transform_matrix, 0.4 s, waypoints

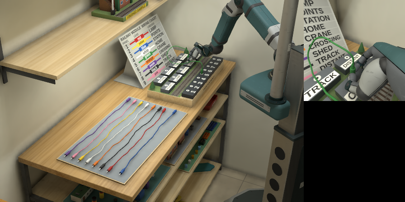R 712 38 900, 45 48 -75, 77 -63 6, 1, tips 18 34 106, 18 56 108, 7 44 63. Base. Camera -1199 1541 2102, 71 -47 -52, -55 -84 0
matrix: 0.446 0.774 0.449 0.712 0.612 -0.630 0.478 0.038 0.653 0.062 -0.755 0.900; gripper: 0.001; thumb: 0.018 0.034 0.106; index: 0.018 0.056 0.108; middle: 0.007 0.044 0.063
base: 0.000 0.000 0.000

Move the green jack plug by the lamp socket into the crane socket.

matrix: 0.444 0.776 0.449 0.713 0.613 -0.628 0.480 0.038 0.654 0.062 -0.754 0.898; thumb: 0.018 0.041 0.103; index: 0.020 0.049 0.104
base: 0.000 0.000 -0.001
